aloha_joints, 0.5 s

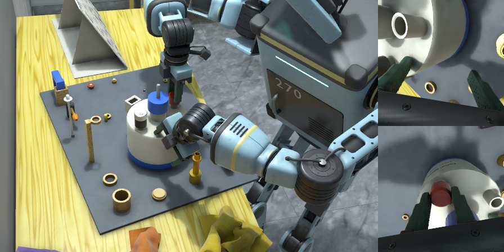R joints 129 70 -97 138 -80 91 -97, 336 -284 1009, 0 0 -100, 28 96 0, 33. L joints 104 2 -87 82 89 -60 73, 456 -179 948, -4 -54 -84, 8 84 -54, 90. Torso joints 436. Base. Camera 1127 541 1911, -54 -52 -67, -73 68 6
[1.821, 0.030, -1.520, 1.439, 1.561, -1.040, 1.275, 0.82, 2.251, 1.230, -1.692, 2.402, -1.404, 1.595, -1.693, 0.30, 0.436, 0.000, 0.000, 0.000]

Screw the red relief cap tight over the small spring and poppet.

[1.821, 0.019, -1.530, 1.429, 1.558, -1.049, 1.277, 0.82, 2.266, 1.233, -1.710, 2.403, -1.406, 1.587, -0.708, 0.22, 0.436, 0.000, 0.000, 0.000]
